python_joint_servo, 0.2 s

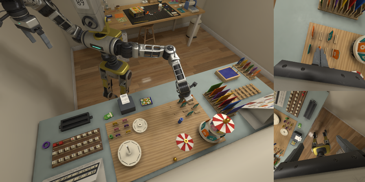R joints 153 2 -127 48 -25 115 -141, 398 -67 566, 0 0 -100, 0 -100 0, 110. L joints 96 118 -104 83 -116 86 104, 94 731 122, -30 30 -91, 71 71 0, 1. Torso joints 471. Base. Camera 682 620 921, -51 -27 -82, -44 90 -2
right.servo_j([2.678, 0.042, -2.213, 0.837, -0.432, 2.003, -2.466])
right.gripper.move(0.110)
left.servo_j([1.671, 2.051, -1.817, 1.454, -2.024, 1.506, 1.817])
left.gripper.move(0.001)
torso.move(0.471)
base.move(0.000, 0.000, 0.000)

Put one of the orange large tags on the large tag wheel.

right.servo_j([2.676, 0.037, -2.213, 0.823, -0.433, 2.012, -2.469])
left.servo_j([1.655, 2.054, -1.667, 1.485, -2.040, 1.635, 1.760])
left.gripper.move(0.000)
torso.move(0.470)
